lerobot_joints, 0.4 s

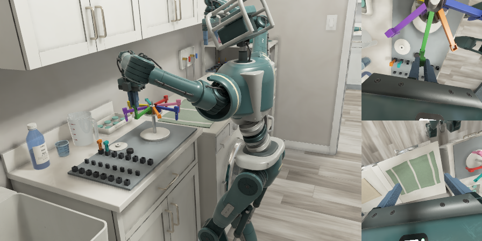R joints 164 53 -127 91 -49 116 -146, 346 -331 419, 0 0 -100, 0 100 0, 110. L joints 136 47 -125 102 121 -83 139, 441 237 226, 1 -6 -100, -100 -8 0, 13. Torso joints 421. Base. Camera -471 1254 680, 51 -77 -37, -85 -53 -6
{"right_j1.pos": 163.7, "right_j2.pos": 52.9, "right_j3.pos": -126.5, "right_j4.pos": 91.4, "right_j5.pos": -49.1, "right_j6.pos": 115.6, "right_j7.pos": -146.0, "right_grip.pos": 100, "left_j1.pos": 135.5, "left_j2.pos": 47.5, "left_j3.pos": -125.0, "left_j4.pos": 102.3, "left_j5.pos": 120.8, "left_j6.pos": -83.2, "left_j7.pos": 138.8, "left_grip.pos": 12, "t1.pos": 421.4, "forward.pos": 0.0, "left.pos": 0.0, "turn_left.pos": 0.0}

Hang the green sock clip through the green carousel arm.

{"right_j1.pos": 163.7, "right_j2.pos": 52.9, "right_j3.pos": -126.5, "right_j4.pos": 91.4, "right_j5.pos": -49.1, "right_j6.pos": 115.6, "right_j7.pos": -146.0, "right_grip.pos": 100, "left_j1.pos": 133.3, "left_j2.pos": 47.9, "left_j3.pos": -125.6, "left_j4.pos": 104.0, "left_j5.pos": 118.7, "left_j6.pos": -80.5, "left_j7.pos": 139.8, "left_grip.pos": 0, "t1.pos": 421.4, "forward.pos": -0.1, "left.pos": 0.1, "turn_left.pos": 0.0}
